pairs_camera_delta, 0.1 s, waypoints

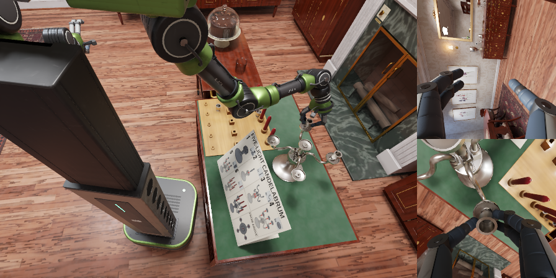R 474 -78 1005, -5 55 83, -80 -53 30, 24, tips 0 -22 144, 12 19 146, -12 19 146. L -573 -481 975, -13 -73 67, -1 67 74, 80, tips 0 49 146, 12 -48 147, -12 -48 147. Base. Camera 1817, 2 -53 -85

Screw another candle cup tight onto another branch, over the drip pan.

R: position x=+1 y=+0 z=-1 rotation rx=+0.3 ry=-8.3 rz=-14.1 grip=-16 thumb thumb_x=+0 thumb_y=+6 thumb_z=-1 index index_x=+0 index_y=-6 index_z=-2 middle middle_x=+0 middle_y=-6 middle_z=-2 | L: position x=+0 y=+0 z=+0 rotation rx=-0.6 ry=-0.3 rz=+0.0 grip=+1 thumb thumb_x=+0 thumb_y=+0 thumb_z=+0 index index_x=+0 index_y=+0 index_z=+0 middle middle_x=+0 middle_y=+0 middle_z=+0 | base forward=+0 left=+0 turn_left=+0.0
